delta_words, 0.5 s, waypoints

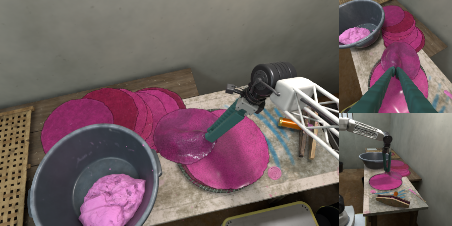R 92 988 448, -35 94 3, 41 12 91, 2. Camera 1134, -8 87 49, 100 9 0

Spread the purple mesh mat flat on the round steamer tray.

R right 105 down 20 near 47 tipaway 3 ccw 1 tipleft 1 close 2
